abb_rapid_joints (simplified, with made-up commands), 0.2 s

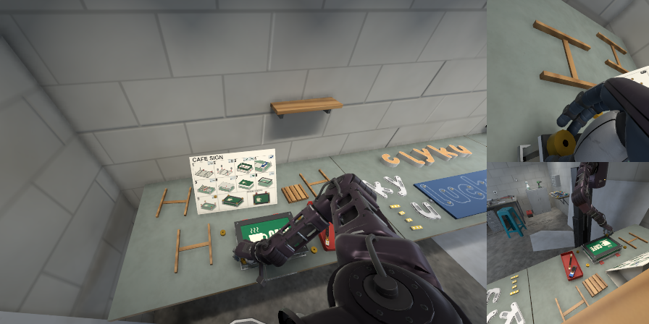R joints 57 53 -125 112 -18 -37 92, 328 -149 896, 1 0 -100, 81 58 0, 28, tips 12 18 105, 20 60 106, 5 58 105, -9 35 51, -19 34 46. Torso joints 878. Base. Head -28 42. Camera 124 -43 1606, 66 -34 -67, -47 -89 0
MoveAbsJ [56.5,53.0,-124.7,111.8,-17.9,-37.0,92.2], v10, fine, tool0;
g_MoveTo 28.5;
Set_thumb [11.8,17.8,104.6];
Set_index [19.7,59.6,105.6];
Set_middle [4.9,58.3,104.7];
Set_ring [-8.7,35.1,51.1];
Set_little [-18.6,34.0,45.9];
Set_torso [877.8];
Set_base [0.0,0.0,0.0];
Set_head [-27.7,42.0];

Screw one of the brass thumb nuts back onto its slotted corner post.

MoveAbsJ [66.1,51.4,-132.6,104.6,-20.9,-10.4,77.9], v200, fine, tool0;
g_MoveTo 27.9;
Set_thumb [11.8,17.9,104.6];
Set_index [19.7,59.7,105.6];
Set_middle [4.9,59.3,105.7];
Set_ring [-8.7,35.4,52.3];
Set_little [-18.5,34.1,47.5];
